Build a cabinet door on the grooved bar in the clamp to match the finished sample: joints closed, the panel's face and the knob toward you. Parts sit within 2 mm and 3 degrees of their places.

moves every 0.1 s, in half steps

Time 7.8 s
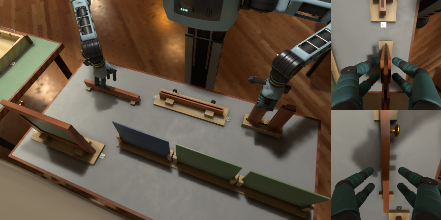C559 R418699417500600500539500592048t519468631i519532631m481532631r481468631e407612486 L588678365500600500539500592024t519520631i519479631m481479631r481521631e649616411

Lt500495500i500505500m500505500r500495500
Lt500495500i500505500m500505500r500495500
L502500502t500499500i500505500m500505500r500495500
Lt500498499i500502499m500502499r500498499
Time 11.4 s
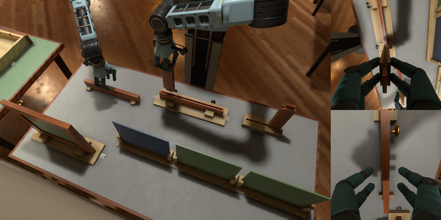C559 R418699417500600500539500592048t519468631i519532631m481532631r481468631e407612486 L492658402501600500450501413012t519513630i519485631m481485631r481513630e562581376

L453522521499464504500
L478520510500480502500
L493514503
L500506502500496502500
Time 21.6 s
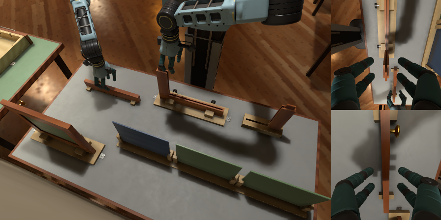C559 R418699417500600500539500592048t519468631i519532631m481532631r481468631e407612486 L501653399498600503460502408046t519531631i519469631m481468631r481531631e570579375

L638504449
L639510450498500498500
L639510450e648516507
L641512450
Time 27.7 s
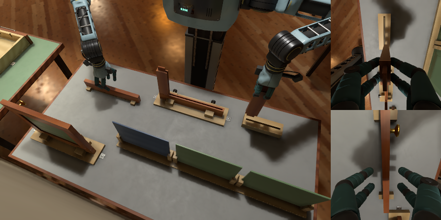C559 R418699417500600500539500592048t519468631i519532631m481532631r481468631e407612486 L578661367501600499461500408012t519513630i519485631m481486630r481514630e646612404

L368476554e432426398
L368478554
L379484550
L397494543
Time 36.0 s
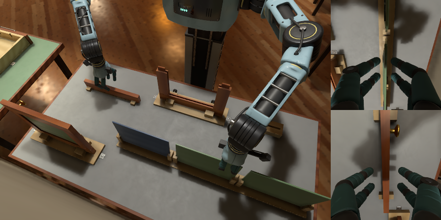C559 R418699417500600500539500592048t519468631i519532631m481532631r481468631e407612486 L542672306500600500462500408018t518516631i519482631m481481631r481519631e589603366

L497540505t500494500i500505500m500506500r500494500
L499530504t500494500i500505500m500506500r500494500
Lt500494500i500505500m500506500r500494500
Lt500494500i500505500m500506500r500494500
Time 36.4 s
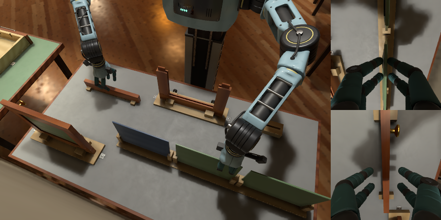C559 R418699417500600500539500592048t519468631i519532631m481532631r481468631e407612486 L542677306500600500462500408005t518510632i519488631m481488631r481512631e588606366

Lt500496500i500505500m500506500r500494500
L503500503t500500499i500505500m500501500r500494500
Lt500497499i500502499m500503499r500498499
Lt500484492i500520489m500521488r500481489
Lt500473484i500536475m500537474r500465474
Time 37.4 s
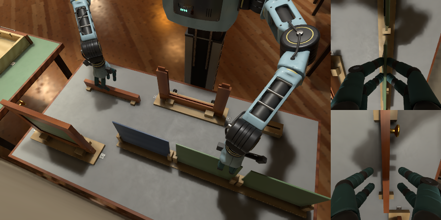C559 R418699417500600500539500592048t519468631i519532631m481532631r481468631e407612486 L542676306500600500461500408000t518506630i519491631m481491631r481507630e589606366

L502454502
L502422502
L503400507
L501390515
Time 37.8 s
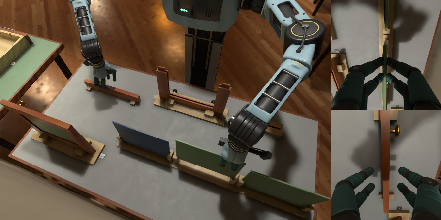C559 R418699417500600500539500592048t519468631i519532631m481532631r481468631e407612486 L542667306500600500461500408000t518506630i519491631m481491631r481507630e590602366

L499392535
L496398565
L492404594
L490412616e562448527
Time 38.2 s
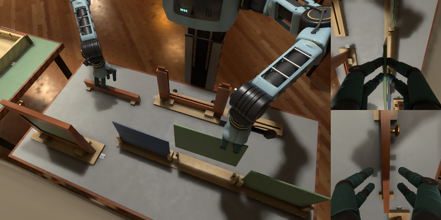C559 R418699417500600500539500592048t519468631i519532631m481532631r481468631e407612486 L541649316500600499462499408000t518506630i519491631m481492631r481507630e596594368

L489418627e557454529
L489422630503500503500t500469478e551458529
L488424632
L488426632
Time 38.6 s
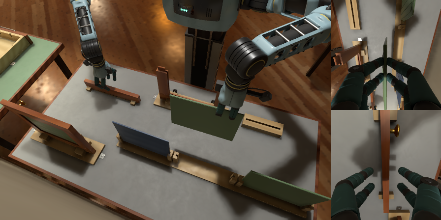C559 R418699417500600500539500592048t519468631i519532631m481532631r481468631e407612486 L539638334499600498462498408000t518506630i519491631m481491631r481507630e606586373

L490426633
L490426633
L488424632
L489424630
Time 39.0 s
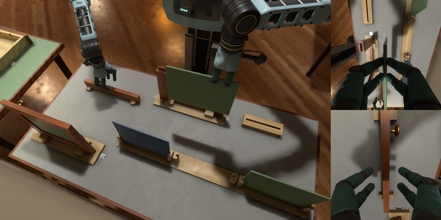C559 R418699417500600500539500592048t519468631i519532631m481532631r481468631e407612486 L537625357499600499462498408000t518506630i519491631m481491631r481507630e610581377

L489426630e503460523
L489428629504500501500e499458524
L491440619e495462522
L492456603e494470517
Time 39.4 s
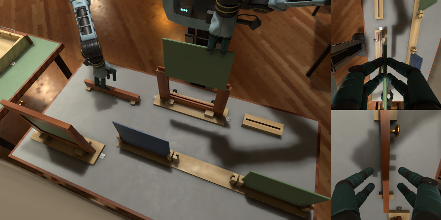C559 R418699417500600500539500592048t519468631i519532631m481532631r481468631e407612486 L535614377499600499462498408000t518506630i519491631m481492631r481507630e611575381

L496478577504500501500e496480511
L498498549
L499508524
L502508511
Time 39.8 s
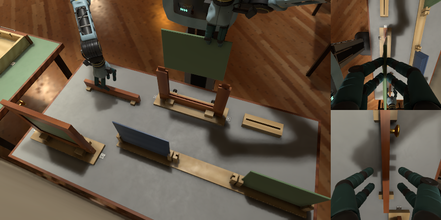C559 R418699417500600500539500592048t519468631i519532631m481532631r481468631e407612486 L534614384499600500462499408000t518506630i519491631m481491631r481507630e610572383

hold
L502500502502500502500
hold
L502498502502500502500
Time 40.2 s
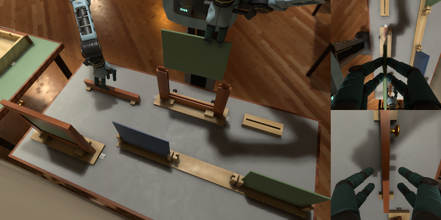C559 R418699417500600500539500592048t519468631i519532631m481532631r481468631e407612486 L534614384499600500462500408000t518506630i519491631m481492631r481507630e610572383

hold
L503498503
L502502502502500500500t500470479i500543460m500544460
L499506504506502499500
L497510503506504499500
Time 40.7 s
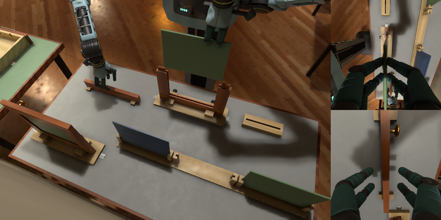C559 R418699417500600500539500592048t519468631i519532631m481532631r481468631e407612486 L534615385499600502461502408000t518506630i519491631m481492631r481507630e610573382

L498512502
L500510502
hold
hold
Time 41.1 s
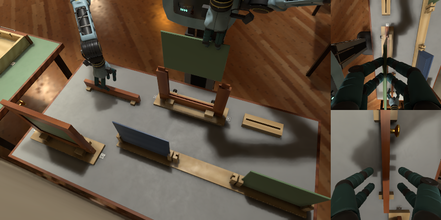C559 R418699417500600500539500592048t519468631i519532631m481532631r481468631e407612486 L533617385499600504460503408000t518506630i519491631m481492631r481507630e609573381

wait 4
L504500501
hold
hold
hold
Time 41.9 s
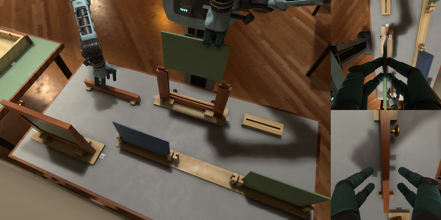C559 R418699417500600500539500592048t519468631i519532631m481532631r481468631e407612486 L533617385499600504460503408000t518506630i519491631m481492631r481507630e609574381

hold
L503500503
L508502502
L508508502
L506510501
L504512501
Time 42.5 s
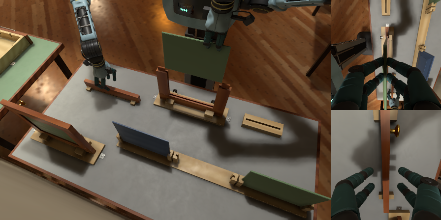C559 R418699417500600500539500592048t519468631i519532631m481532631r481468631e407612486 L534618385499600504460503408000t518506630i519491631m481492631r481507630e610574381

L502512502
L502512502
L502514502
L503514503
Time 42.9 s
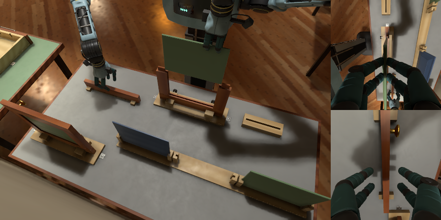C559 R418699417500600500539500592048t519468631i519532631m481532631r481468631e407612486 L534621385499600504460503408000t518506630i519491631m481492631r481507630e610575381

L503514503
L503512503
L502512500
L502512500t500470480i500543459
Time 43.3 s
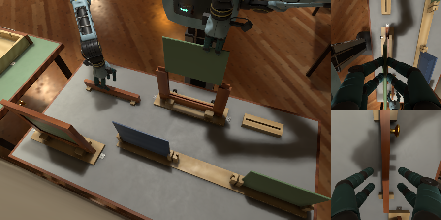C559 R418699417500600500539500592048t519468631i519532631m481532631r481468631e407612486 L534623385499600504460503408000t518506630i519491631m481492631r481507630e610576380

L502512502
L503512503
L503514503
L503514503
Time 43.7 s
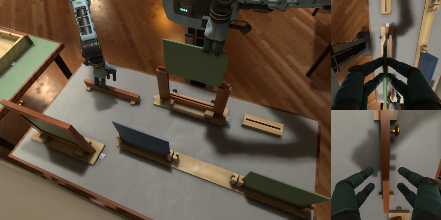C559 R418699417500600500539500592048t519468631i519532631m481532631r481468631e407612486 L534626385499600504460503408000t518506630i519491631m481492631r481507630e611577380

L502512502
L502508502
hold
hold
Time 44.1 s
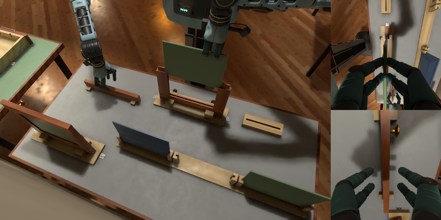C559 R418699417500600500539500592048t519468631i519532631m481532631r481468631e407612486 L534628385499600504460503408000t518506630i519491631m481492631r481507630e611577379

hold
L504512501
L504528501
L504552501e503512495
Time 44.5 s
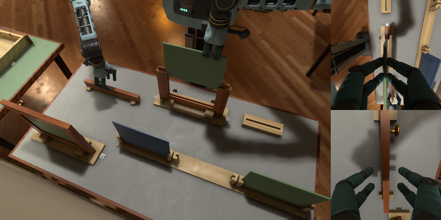C559 R418699417500600500539500592048t519468631i519532631m481532631r481468631e407612486 L534631385500600504460503408000t518506630i519491631m481492631r481507630e611578379

L502570500
L502586500
L503594503
L503600503
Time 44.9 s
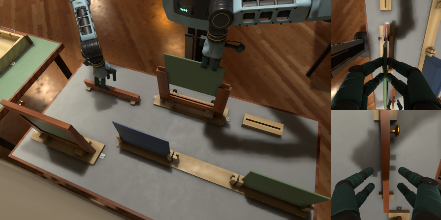C559 R418699417500600500539500592048t519468631i519532631m481532631r481468631e407612486 L534645384500600504460503408000t518506630i519491631m481492631r481507630e610582377

L503598503502500502500
L503594503
L503584503
L503570505e486520489
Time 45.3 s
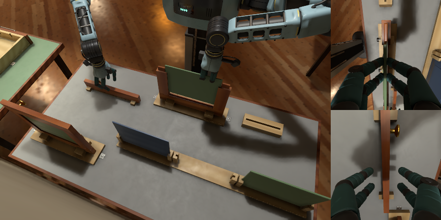C559 R418699417500600500539500592048t519468631i519532631m481532631r481468631e407612486 L534659384500600504460504408000t518506630i519491631m481492631r481507630e609587374

L501554504
L502538502
L502524502
hold
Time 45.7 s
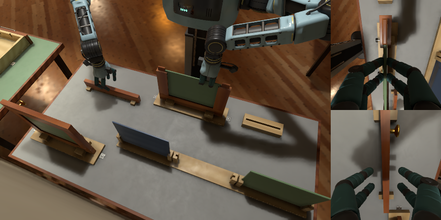C559 R418699417500600500539500592048t519468631i519532631m481532631r481468631e407612486 L534666385499600504460504408000t518506630i519491631m481492631r481507630e607589373

Lt500471481
hold
hold
R502510498t500505500i500495500m500495500r500505500 L502508500500500500500t500477487i500537472m500537472r500466474
R504522499 Lt500492496i500514493m500514493r500487493
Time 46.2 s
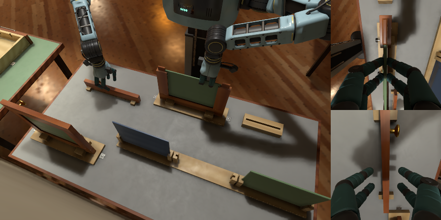C559 R418699417500600500539500592047t519469631i519532631m481532631r481468631e407612486 L534666385499600504460503408000t518506630i519491631m481492631r481507630e607589373

R504538499t500505500i500495500m500495500r500505500 Lt500501500i500499500m500499500r500501500
R504550499t500506500i500495500m500495500r500505500 L504506501t500503500i500497500m500497500r500503500
R505552497t500506500i500495500m500495500r500505500 L504496501t500505500i500495500m500495500r500505500
R504548499t500506500i500495500m500495500r500505500 L504478501t500518500i500483500m500483500r500517500
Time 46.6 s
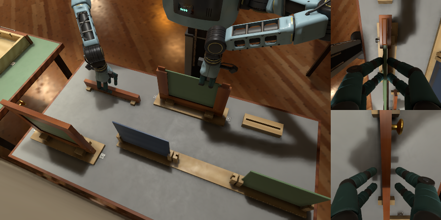C559 R418707416500600500539500592033t519476631i519526631m481526631r481474631e407614482 L534667385500600504460503408006t518510631i519488631m481488631r481510631e607589372

R504536501t500506500i500495500m500495500r500505500 L508450500t500525500i500477500m500477500r500525500
R503524505t500506500i500495500m500495500r500505500 L515428499498500500500t500519500i500483500m500482500r500519500
Rt500506500i500495500m500495500r500505500 L530408492t500509500m500491500r500511500
Rt500506500i500495500m500495500r500505500 L548398484496498499500
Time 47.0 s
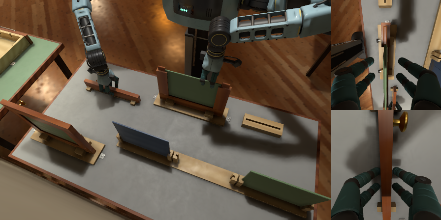C559 R419712416500600500539500592021t519483631i519520631m481520631r481480631e407615480 L536657384499600503461502408047t518532631i519469631m481468631r481531631e611587375

R502500500t500506500i500495500m500495500r500505500 L562396476
Rt500500499i500495500m500495500r500505500 L569400474497498497500
Rt500499499i500499500m500499500r500505500 L567412475
Rr500505500 L559426480
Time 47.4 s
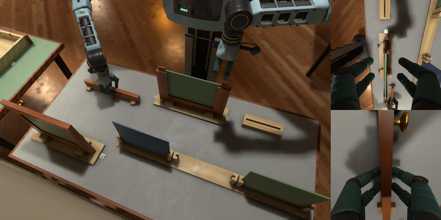C559 R419712416500600500539500592017t519484631i519517632m481517632r481484631e407615480 L546641380499600501462501408048t518532631i519468631m481468632r481532631e623587382

Rt500510497i500489496m500489496r500510496 L544444485498500498500
Rt500522490i500469484m500469484r500529484 L531462490e519496518
Rt500532481i500456468m500456468r500542468 L518478494
Rt500533479i500454463m500454463r500544464
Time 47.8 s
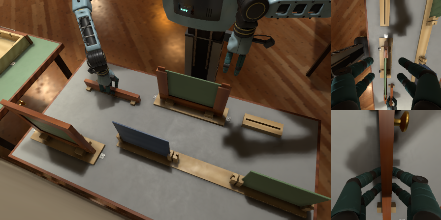C559 R419712416500600500539500592012t519487630i519516631m481516631r481487631e407616480 L551634377500600500462500408048t518532631i519468631m481468632r481532631e627587386

Rt500532479
hold
hold
R502484500t500531480
R504468501
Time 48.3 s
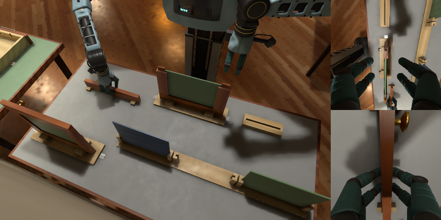C559 R419712416500600500539500592012t519488630i519516631m481515631r481487630e407615480 L552633377500600500462500408048t518532631i519468631m481468632r481532631e627587386

R519440498
R539418492
R565402485
R586396479e497474483
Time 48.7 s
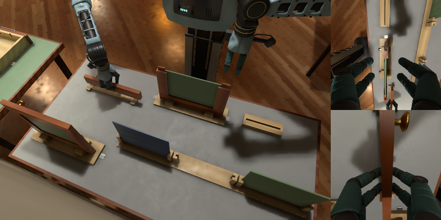C559 R422702415500600499539501592012t519488630i519516631m481515631r481487630e407613483 L551633377500600500462500408048t518532631i519468631m481468632r481532631e627587386

R599396476e499472467
R607398476e502470451
R609400476e501472445
R611400477e505466436
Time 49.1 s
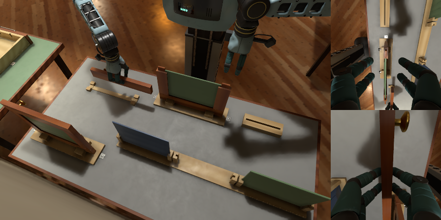C559 R440684411499600499539501592012t519488630i519516631m481515631r481487630e407609477 L552633377500600500462500408048t518532631i519468631m481468632r481532631e627586386

R611400477e512460423
R611400477
R612400475
R612402475
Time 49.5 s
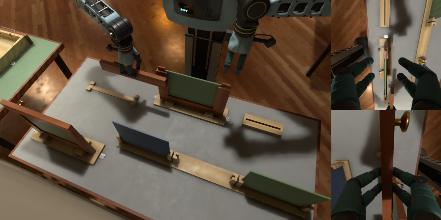C559 R457668406499600500539501592012t519488630i519516631m481515631r481487630e409602465 L552633377500600500462500408048t518532631i519468631m481468632r481532631e627586386

R614406473
R620412472e552446401
R627426472e563450397
R635442469e576454393
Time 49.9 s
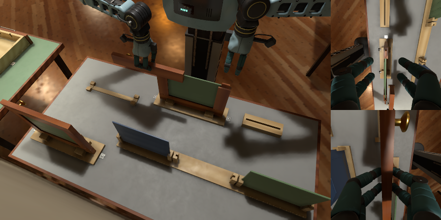C559 R475654401499600500539501592012t519488630i519516631m481515631r481487630e416594449 L552633377500600500462500408048t518532631i519468631m481468632r481532631e627586386

R642456469e588462394
R644464467e599468398
R644470469e608474406
R641474471r500542466e610480417
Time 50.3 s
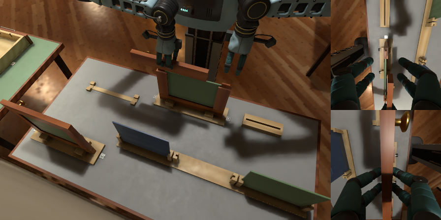C559 R498648395499600500539500592012t519488630i519516631m481515631r481487630e432588432 L552633377500600500462500408048t518532631i519468631m481468632r481532631e627586386

R626484474e605488430
R607496478e589496445
R572510487e561504464
R540518494e535508479
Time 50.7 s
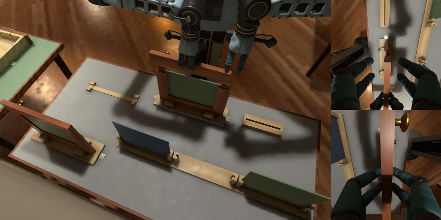C559 R516646391499600500539500592012t519488630i519516631m481515631r481487630e447586422 L552633377500600500462500408048t518532631i519468631m481468632r481532631e627586386

R516516499
R506510501
hold
hold
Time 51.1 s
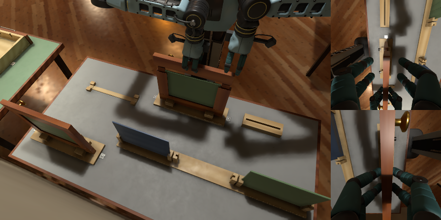C559 R518649391500600500539500592012t519488630i519516631m481515631r481487630e448587421 L552633377500600500462500408048t518532631i519468631m481468632r481532631e627586386

hold
hold
hold
R497498503
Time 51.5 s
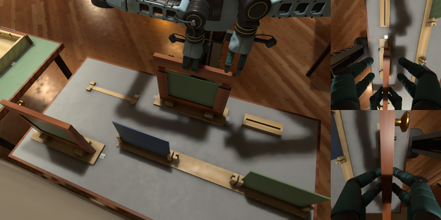C559 R518649390500600500539500592012t519488630i519516631m481515631r481487630e448587421 L552633377500600500462500408048t518532631i519468631m481468632r481532631e627586386

R495498505
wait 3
R499498504
hold
hold
R503502503502498498500
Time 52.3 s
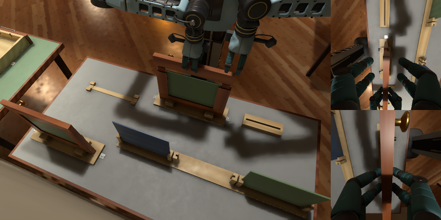C559 R518649391500600500539500592012t519488630i519516631m481515631r481487630e448587421 L552633377500600500462500408048t518532631i519468631m481468632r481532631e627586386

R506506501504498499500
R506508499
R504508501
R502506502
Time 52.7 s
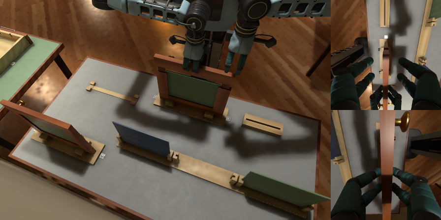C559 R519650390500600502538498592012t519488630i519516631m481515631r481487630e449589420 L552633377500600500462500408048t518532631i519468631m481468632r481532631e627586386

hold
hold
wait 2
R500500502
R500504502i500454462m500455463
